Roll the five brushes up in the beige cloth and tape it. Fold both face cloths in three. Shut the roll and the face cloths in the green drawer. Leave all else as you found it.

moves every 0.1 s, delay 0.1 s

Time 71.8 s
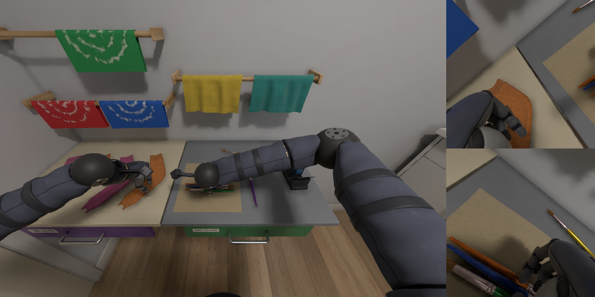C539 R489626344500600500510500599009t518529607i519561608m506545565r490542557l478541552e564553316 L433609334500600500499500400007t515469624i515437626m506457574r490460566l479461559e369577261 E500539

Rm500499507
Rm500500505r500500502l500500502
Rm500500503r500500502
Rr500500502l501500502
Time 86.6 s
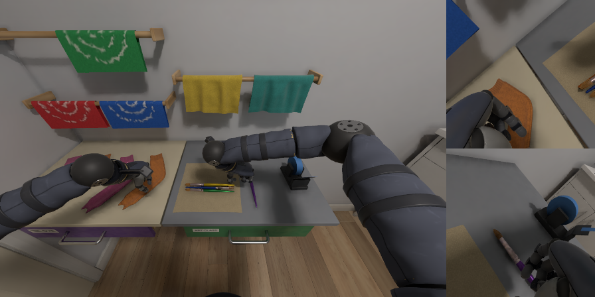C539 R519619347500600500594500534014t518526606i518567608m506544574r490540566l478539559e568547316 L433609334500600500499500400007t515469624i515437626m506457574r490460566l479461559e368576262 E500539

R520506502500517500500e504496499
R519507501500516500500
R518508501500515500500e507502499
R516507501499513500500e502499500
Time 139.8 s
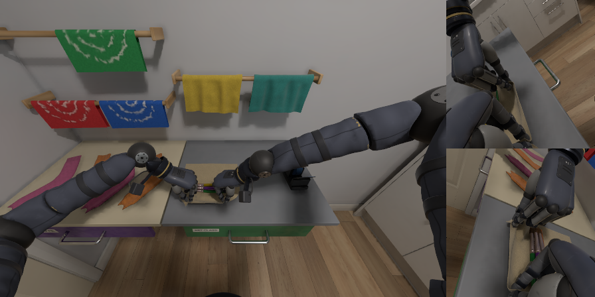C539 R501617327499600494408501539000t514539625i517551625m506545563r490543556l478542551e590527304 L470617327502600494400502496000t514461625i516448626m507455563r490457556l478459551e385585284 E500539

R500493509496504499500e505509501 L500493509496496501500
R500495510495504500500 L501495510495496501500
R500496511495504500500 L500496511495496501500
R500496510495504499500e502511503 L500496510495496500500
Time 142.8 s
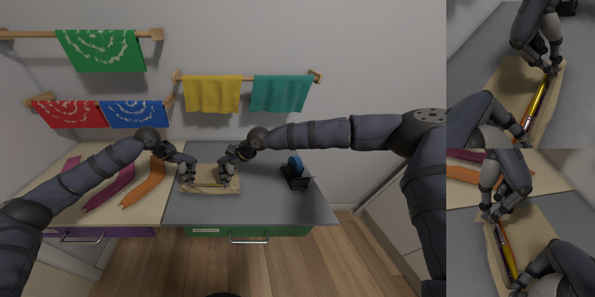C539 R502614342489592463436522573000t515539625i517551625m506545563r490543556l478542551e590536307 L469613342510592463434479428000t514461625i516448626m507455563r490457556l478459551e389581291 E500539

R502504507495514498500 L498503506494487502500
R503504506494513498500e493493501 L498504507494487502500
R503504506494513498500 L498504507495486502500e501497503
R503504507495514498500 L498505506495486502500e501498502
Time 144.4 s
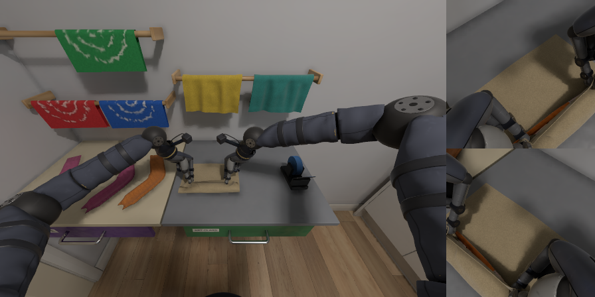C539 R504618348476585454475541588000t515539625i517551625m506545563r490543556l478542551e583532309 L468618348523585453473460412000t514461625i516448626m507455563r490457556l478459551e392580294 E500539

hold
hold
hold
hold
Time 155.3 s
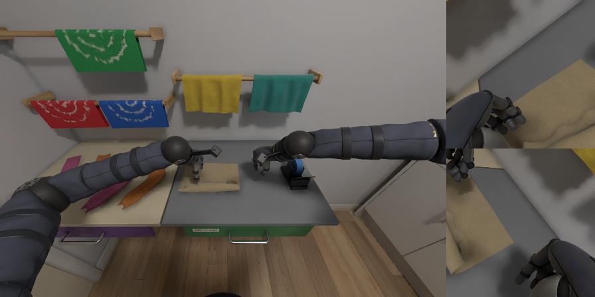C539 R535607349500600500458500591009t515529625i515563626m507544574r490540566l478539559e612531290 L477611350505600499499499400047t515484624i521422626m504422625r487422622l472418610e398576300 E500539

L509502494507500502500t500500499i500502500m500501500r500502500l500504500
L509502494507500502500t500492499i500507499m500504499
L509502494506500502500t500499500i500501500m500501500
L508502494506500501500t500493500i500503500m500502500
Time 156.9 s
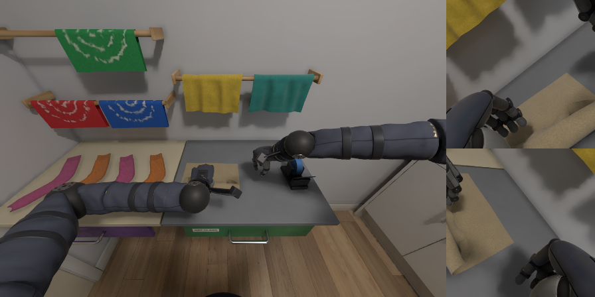C539 R535607349500600500458500591009t515529625i515563626m507544574r490540566l478539559e612531290 L488617342501594534499534406042t515482624i521424625m504424625r487424622l472422610e406584302 E500539

L501506499
L500505500
L500505500
L499506500
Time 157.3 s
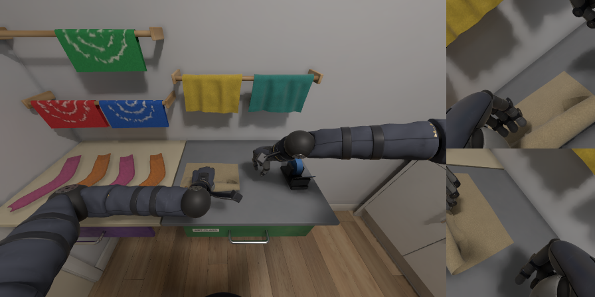C539 R535607349500600500458500591009t515529625i515563626m507544574r490540566l478539559e612531290 L488619342501594534499534406042t515482624i521424625m504424625r487424622l472422610e406585302 E500539

L500506500
L500505500
L500504500
L500503500
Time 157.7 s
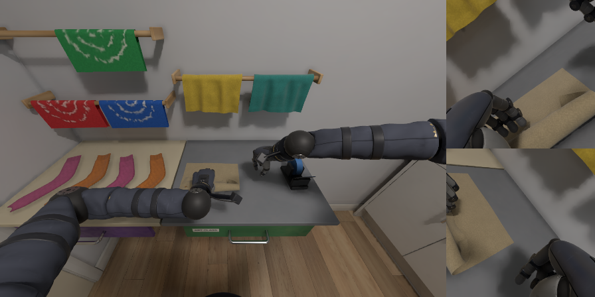C539 R535607349500600500458500591009t515529625i515563626m507544574r490540566l478539559e612531290 L488621342501594534499534406042t515482624i521424625m504424625r487424622l472422610e406586301 E500539

hold
hold
hold
L500500500499500500500
L500500501498500500500
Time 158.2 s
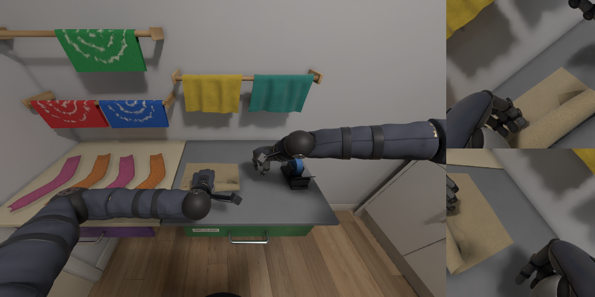C539 R535607349500600500458500591009t515529625i515563626m507544574r490540566l478539559e612531290 L488622342501594533499533406042t515482624i521424625m504424625r487424622l472422610e406587301 E500539

L500501502497500500500
L500501501497500500500
L500501501497500500500
L500501501497500500500
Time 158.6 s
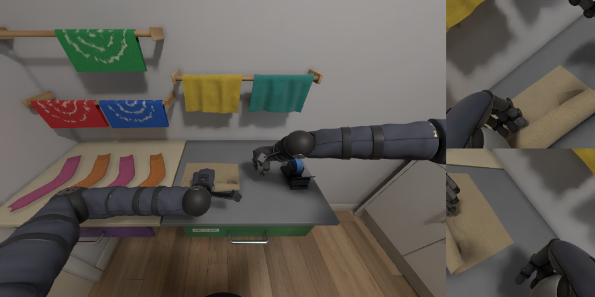C539 R535607349500600500458500591009t515529625i515563626m507544574r490540566l478539559e612531290 L488622343501596529499529404042t515482624i521424625m504424625r487424622l472422610e406586301 E500539

hold
hold
Lt500497500i500504500m500504500r500504500l500502500
Lt500496500i500505500r500505500l500503500
Lt500496500i500505500m500505500r500505500l500503500
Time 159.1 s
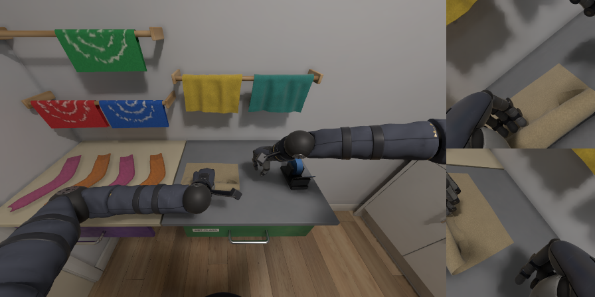C539 R535607349500600500458500591009t515529625i515563626m507544574r490540566l478539559e612531290 L488622343501596528499528404039t515480624i521427625m504426625r487426622l472423610e406586301 E500539

Lt500496500i500505500m500505500r500505500l500503500
Li500503500l500503500
Lt500497500l500504500
Lt500497500i500502500m500501500r500505500l500508500
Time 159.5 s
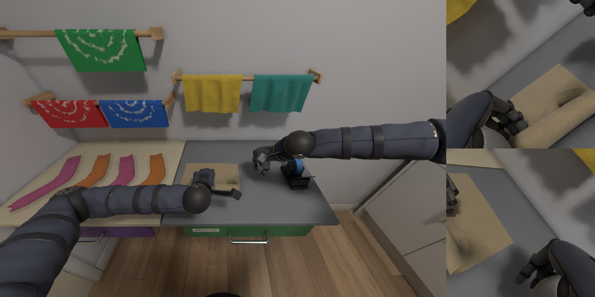C539 R535607349500600500458500591009t515529625i515563626m507544574r490540566l478539559e612531290 L488622343501596528499528404031t515477624i521431625m504431625r487432622l472427610e406586301 E500539

Lt500493499i500504499m500502499
Lm500503499r500504500l501505499
Lt500493499i500505499r500503500
Ll500501500
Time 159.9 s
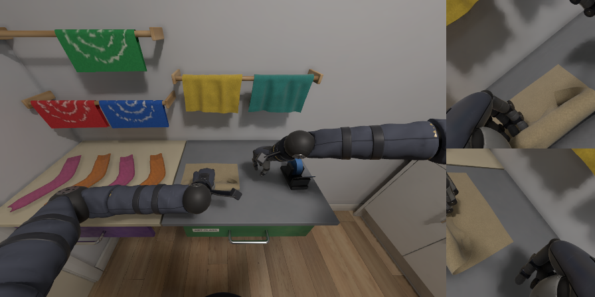C539 R535607349500600500458500591009t515529625i515563626m507544574r490540566l478539559e612531290 L488622343501596528499528404026t515474624i521433625m504432625r487435622l473435609e406586301 E500539

Lt500495499m500502500r500503500l500501500
Ll500502500
Lt500497499
Lt500498500r500503499
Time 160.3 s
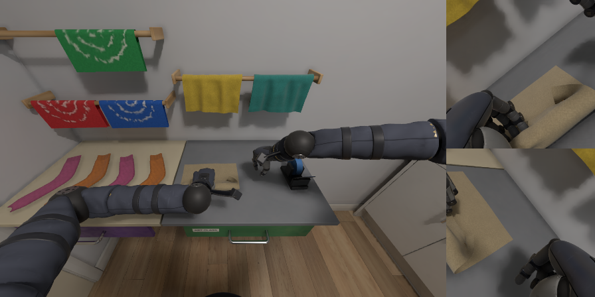C539 R535607349500600500458500591009t515529625i515563626m507544574r490540566l478539559e612531290 L488622343501596528499528404024t516473624i521434625m504433625r487436622l473436609e406586302 E500539

Lt500499500i500502500
Li500501500
Lt499499500
Ll500501500
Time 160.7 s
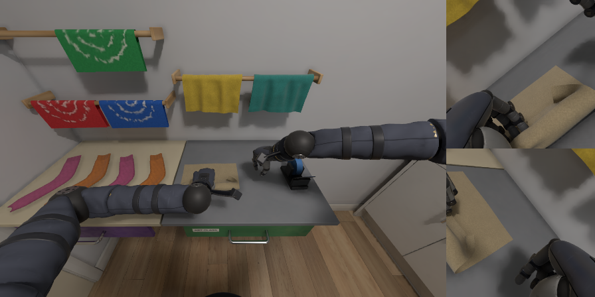C539 R535607349500600500458500591009t515529625i515563626m507544574r490540566l478539559e612531290 L488622343501596528499528404025t516474624i521434625m504434625r487438622l473437609e406586301 E500539

Lt499500500
hold
hold
hold
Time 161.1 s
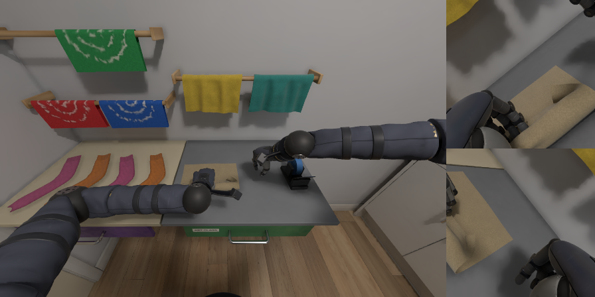C539 R535607349500600500458500591009t515529625i515563626m507544574r490540566l478539559e612531290 L488622343501596528499528404025t515475624i521434625m504434625r487438622l472438609e406586301 E500539

hold
hold
hold
Lm500500501
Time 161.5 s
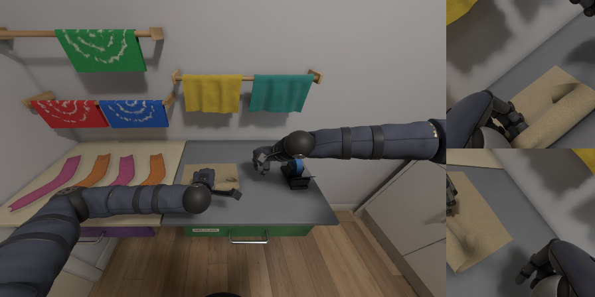C539 R535607349500600500458500591009t515529625i515563626m507544574r490540566l478539559e612531290 L488622343501596528499528404025t515475624i521434625m504434625r487438621l472438609e406586301 E500539

hold
hold
Lt500499500r500502500
hold
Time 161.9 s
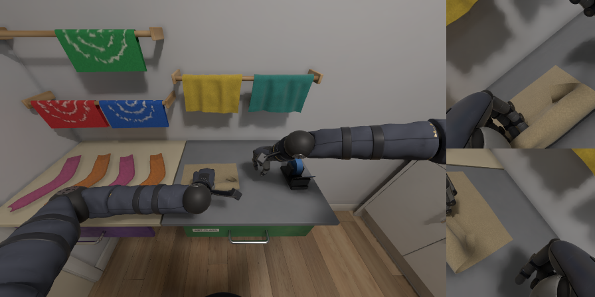C539 R535607349500600500458500591009t515529625i515563626m507544574r490540566l478539559e612531290 L488622343501596528499528404025t515475624i521434625m504434626r487438621l472438609e406586301 E500539

hold
hold
hold
hold
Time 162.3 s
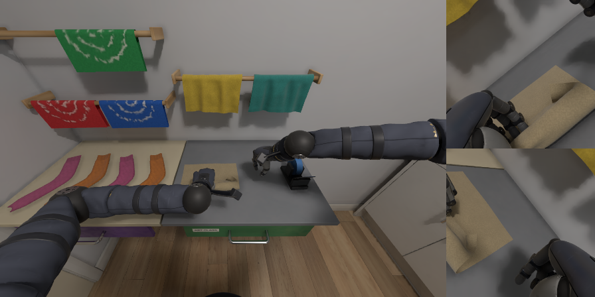C539 R535607349500600500458500591009t515529625i515563626m507544574r490540566l478539559e612531290 L488622343501596528499528404026t515475624i521434625m504434626r487439622l472438609e406586301 E500539

hold
L500500502497500500500
L500500503494500500500
L500499503490500500500
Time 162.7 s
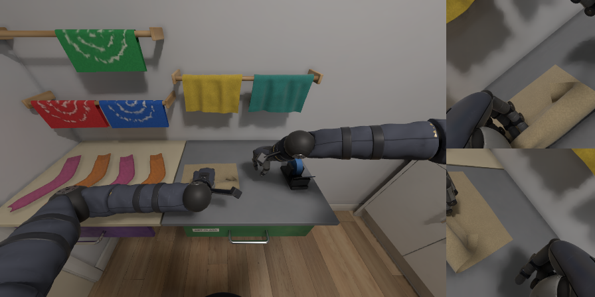C539 R535607349500600500458500591009t515529625i515563626m507544574r490540566l478539559e612531290 L488622343500597524499524403026t515475625i521434625m504434625r487440622l472438609e407585302 E500539

L499498504487500500500
L500498505486500500500e503491505
L500498505486500500500e504490506
L500498505486500500500e504492505
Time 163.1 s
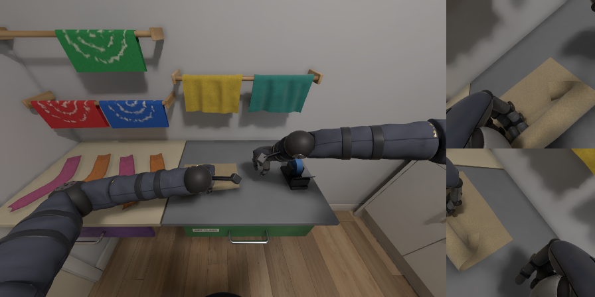C539 R535607349500600500458500591009t515529625i515563626m507544574r490540566l478539559e612531290 L488622344500600504499504400025t515475625i521434625m504435625r487440622l472438609e408582304 E500539

L500499505486500500500e505494505
L500499505486500500500
L500499505486500500500i500501500
L500500505486500500500m500499500
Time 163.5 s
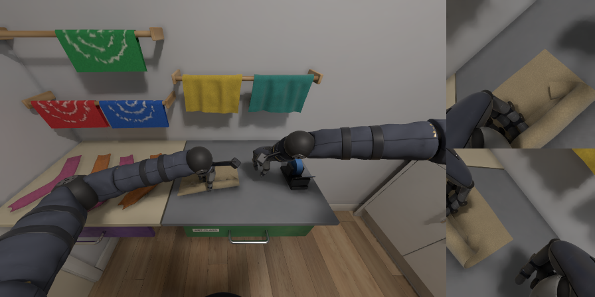C539 R535607349500600500458500591009t515529625i515563626m507544574r490540566l478539559e612531290 L488621345500598483499483402025t515475625i521435625m504435625r487440622l472438609e411580306 E500539

L500500505486500500500l500501500
L500500505486500500500
L500501505487500500500
L500501505487500500500
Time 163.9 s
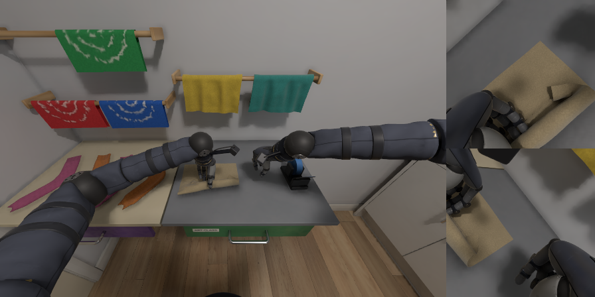C539 R535607349500600500458500591009t515529625i515563626m507544574r490540566l478539559e612531290 L488620347500593463499463407023t515475624i521437625m504435625r487440622l472439609e415578308 E500539

L500501504486500500500
L500501504486500500500t500499500
L500502505486500500500
L500502505486500500500m500500501
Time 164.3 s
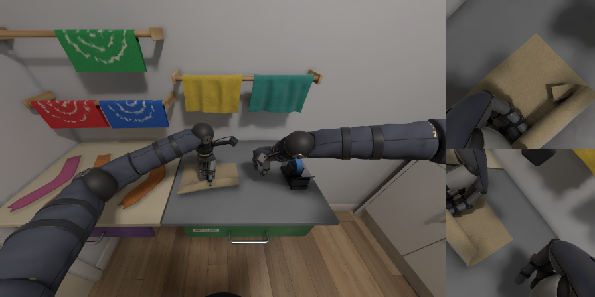C539 R535607349500600500458500591009t515529625i515563626m507544574r490540566l478539559e612531290 L488620348500583444499444417023t515474624i521437625m504435625r487440622l472439609e421578311 E500539

L500502505486500500500t500499500i500499501
L499503505487500501500r500501500
L499503504487500501500t500499500l500501500
L500502503489500500500t500498500i500500501m500500501r500502500e514493504
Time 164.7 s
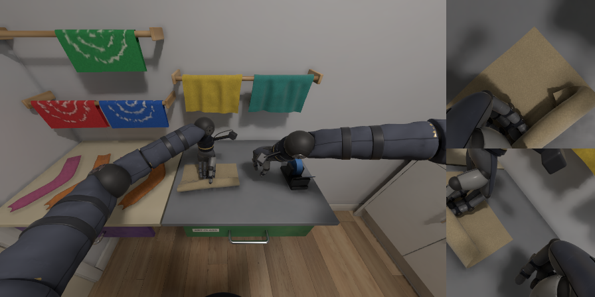C539 R535607349500600500458500591009t515529625i515563626m507544574r490540566l478539559e612531290 L488620349500571430499430429022t515474625i521437625m504437625r487441621l472439609e427577312 E500539

L500501502493500500500i500501500l500501500
L500500501497500500500t500498500m500501500l500501500
Li500502500m500502500r500501500l500502500
Lt500503500i500495500m500496500r501494500l500490500
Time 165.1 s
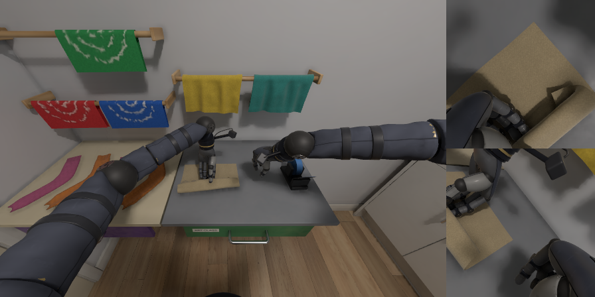C539 R535607349500600500458500591009t515529625i515563626m507544574r490540566l478539559e612531290 L488621350500564423499423436019t516471625i521438626m504437626r487442621l472441609e432575314 E500539

Ll499489500
Lr500493500l501492500
Li500498500m500497500r500494500l501497500
hold
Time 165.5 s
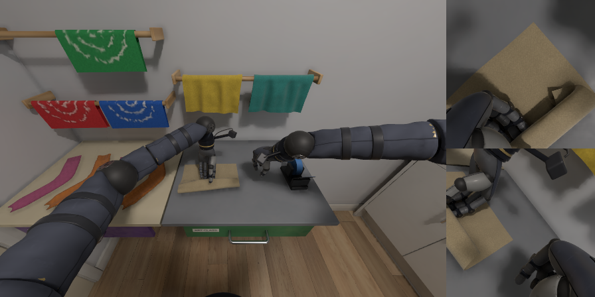C539 R535607349500600500458500591009t515529625i515563626m507544574r490540566l478539559e612531290 L488621350500565424499424435026t515474625i521433626m504434625r488434621l473430609e432575314 E500539

Lm500497500r500497500
hold
Lm500496500
hold
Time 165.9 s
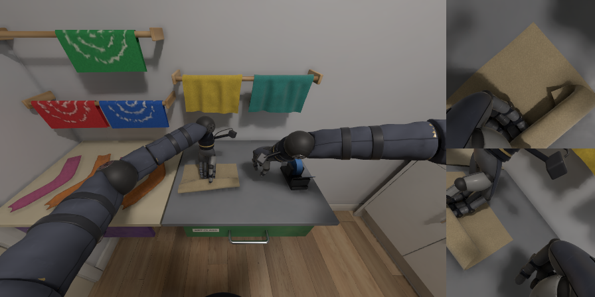C539 R535607349500600500458500591009t515529625i515563626m507544574r490540566l478539559e612531290 L488620350500565424499424435027t515475624i521432626m504434625r488432622l473430609e431575314 E500539

hold
Lm499496501
hold
Lt500505500i500494500m499489502r500494500l500494500
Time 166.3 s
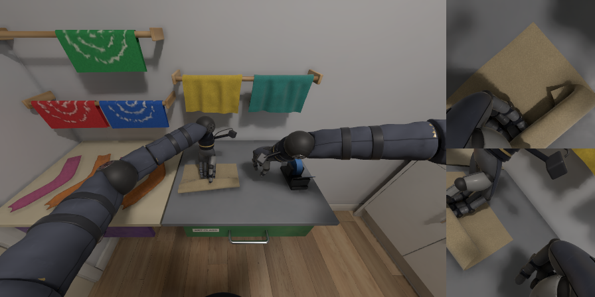C539 R535607349500600500458500591009t515529625i515563626m507544574r490540566l478539559e612531290 L488620350500565424499424435027t515475625i521432626m504433624r488432622l473430609e431575314 E500539

L500500499502500500500t500508500i500491500m500484501r500491500l500491500
L499500498504500500500m500483501
L499500497507500500500m500484501
L499501496508500500500m500486501
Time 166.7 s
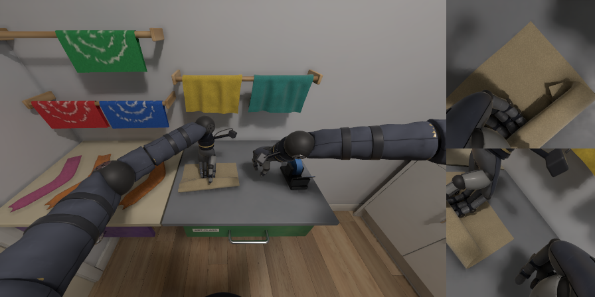C539 R535607349500600500458500591009t515529625i515563626m507544574r490540566l478539559e612531290 L488620350500570428499428430043t515482624i521424626m504424625r488423622l473421609e428575314 E500539

L500501495509500500500t500501500
L500501495509500500500e485498497
L500501495510500500500e485499496
L499500495511500500500m500495501
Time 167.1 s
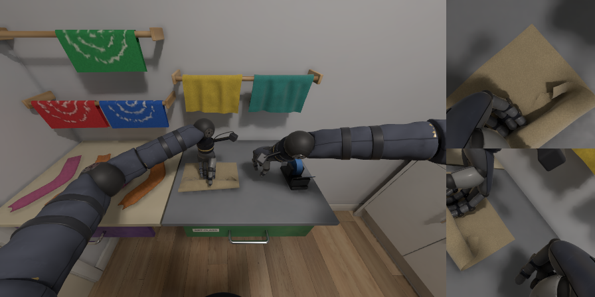C539 R535607349500600500458500591009t515529625i515563626m507544574r490540566l478539559e612531290 L488620348499579439499439421047t515483624i521423626m504418625r488423622l473421609e422575312 E500539

L500500494511500499500m500497502
L500501494511500500500m500500501
L500501494512500500500m500502501
L500502495513500500500m500503500
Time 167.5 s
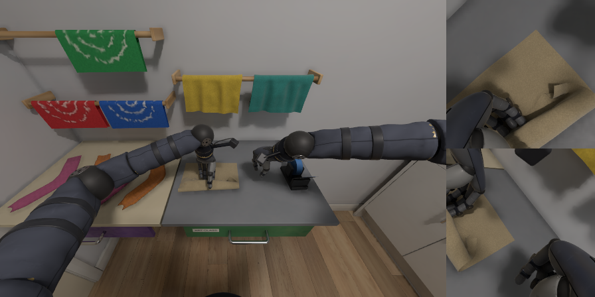C539 R535607349500600500458500591009t515529625i515563626m507544574r490540566l478539559e612531290 L488620346500589454499454411048t515483624i521423626m504417626r488422622l473421609e416576309 E500539

L500502496514500500500m500505500
L500502495514500500500m500505499
L500503495514500500500m500504499
L500503495514500500500
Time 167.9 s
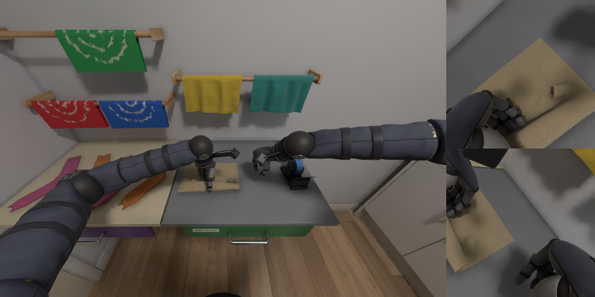C539 R535607349500600500458500591009t515529625i515563626m507544574r490540566l478539559e612531290 L488622345500597474499474403045t515483624i521423626m504422626r488422622l473421609e412578307 E500539

L500503496514500500500
L500504496513500500500
L500503497511500500500e494502497
L500502498507500500500
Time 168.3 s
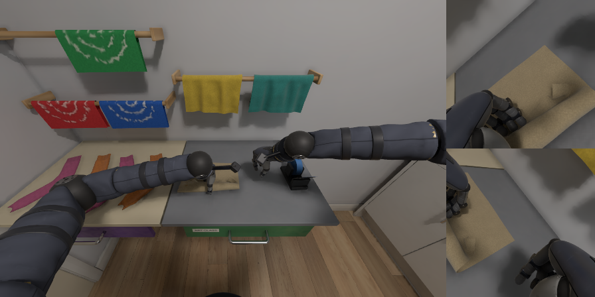C539 R535607349500600500458500591009t515529625i515563626m507544574r490540566l478539559e612531290 L488623344500600494499494400045t515483624i521423626m504423625r488422622l473421609e409580305 E500539

L500500499503500500500
hold
L500500500
hold
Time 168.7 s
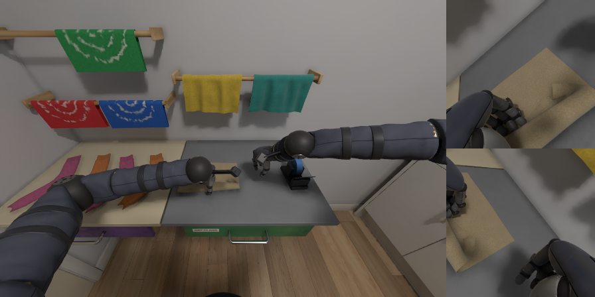C539 R535607349500600500458500591009t515529625i515563626m507544574r490540566l478539559e612531290 L488623344500600496499496400045t515483624i521423626m504423625r488422622l473421609e408579305 E500539

Lt500506500i500494500m500494500r500494500l500494500
R500500500500499500500 L500497500501500499500t500507500l500495500
R500499500500497500500 L500494500i500495500m500495500r500495500l500496500
R499498499500495500500 L500490499501500500500l500498500
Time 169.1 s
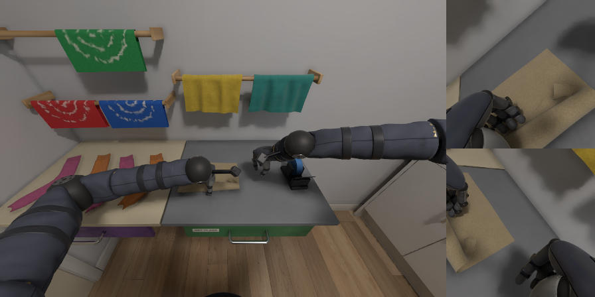C539 R535607349500600500457500590009t515529625i515563626m507544574r490540566l478539559e612531290 L488622344501600497499497400056t515489625i521418626m504417625r488417622l473416609e408579305 E500539

R498497499500493500500 L500488499l500498500
R498497499500492500500 L500486500501500500500
R498497499500492500500 L499486501502501500500
R497498498500492500500 L497487503502504500500
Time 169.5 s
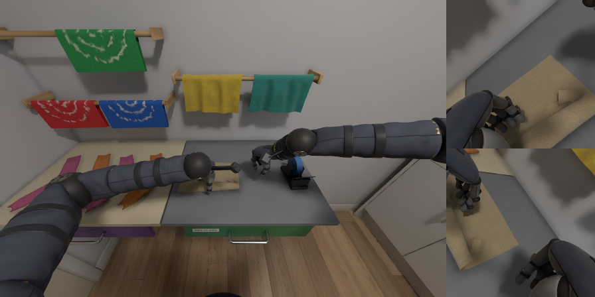C539 R534606349500600500447500585009t515529625i515563626m507544574r490540566l478539559e613530289 L488616344500600499499499400058t515490624i521417626m504417625r488416622l472414609e408577306 E500539

R497498499500493500500 L494491505501508500500
R496498499500493501500 L491494509500512500500
R495498498500493500500 L489496512500515500500
R495498498500493500500 L488497514500517500500e480491490
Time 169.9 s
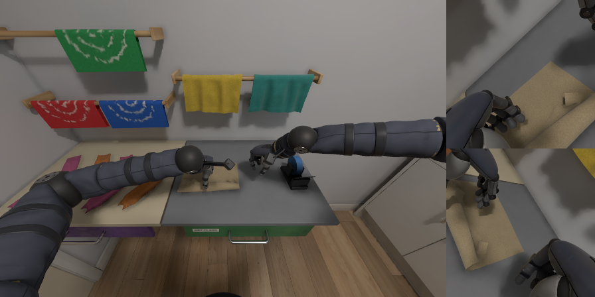C539 R533605348500600500438500578009t515529625i515563626m507544574r490540566l478539559e613530289 L485613348500600500482500402058t515490624i521417626m504417625r488416622l472414609e402574303 E500539

R494498499500493500500 L488498514500518500500
R495498499500494500500 L488498514500517500500
R495498499500494500500 L488498514500517500500
R495498499500493500500 L488498514500517499500
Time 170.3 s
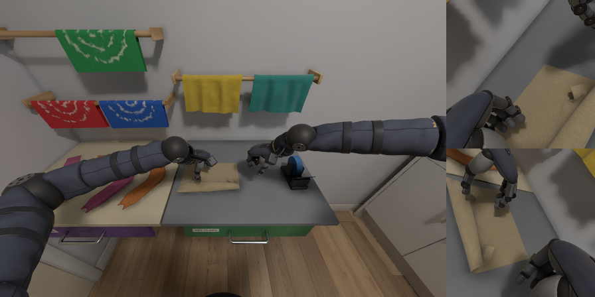C539 R531604348500600500430500572009t515529625i515563626m507544574r490540566l478539559e612531290 L480613354500600499457499410058t515490624i521417626m504417625r488416622l472414609e395571299 E500539

R495499498500493500500 L488498514500517499500
R495499498500493500500 L488497514501517500500
R495498498500493500500e498499502 L488497514501517500500
R496498499500494501500 L488498513500517500500
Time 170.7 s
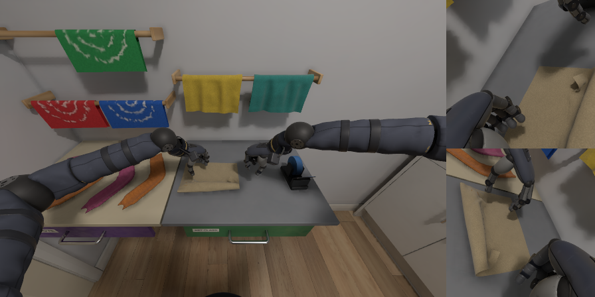C539 R528604347500600500423500564009t515529625i515563626m507544574r490540566l478539559e612531291 L474612360500600500435500424058t515490624i521417626m504417625r488416622l472414609e392570297 E500539

R495498499500494501500 L487498514500517500500
R496499499500495500500e504517502 L488498514500517500500
R498500499e507528502 L488498514500518500500
R500500500500499500500e509534501 L488498514500518500500
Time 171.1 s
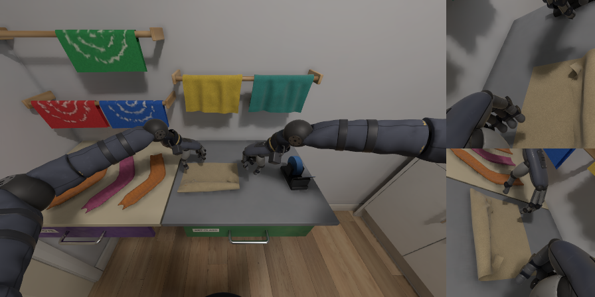C539 R527603347500600500419500559009t515529625i515563626m507544574r490540566l478539559e613537292 L469611366500600500418500443058t515490624i521417626m504417625r488416622l472414609e393570298 E500539

R501499500e507528500 L490497512501515500500
R501500500e503515500 L495499506501508500500
Re501505500 L498500501500503500500
hold
